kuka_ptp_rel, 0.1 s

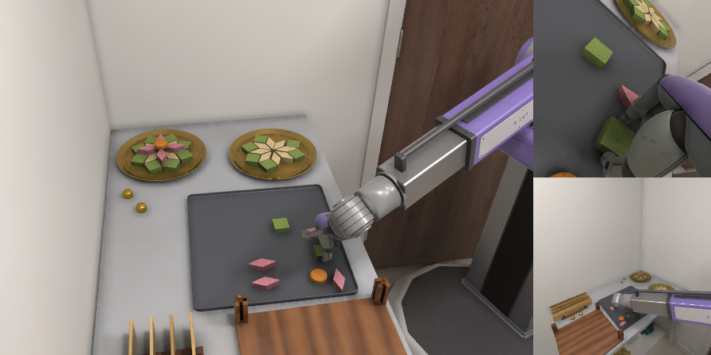R joints -5 76 156 -33 -94 119, 640 -50 842, 0 0 -100, -36 -93 0, 17, tips 15 25 122, 15 77 123, 6 36 87, -9 32 78, -18 32 69. Torso joints 696. Camera 1209 662 1753, -40 -68 -61, -87 49 2

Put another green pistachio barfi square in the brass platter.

GRIP(11.8)
SET_thumb({thumb_x 0.1, thumb_y 1.9, thumb_z 0.0})
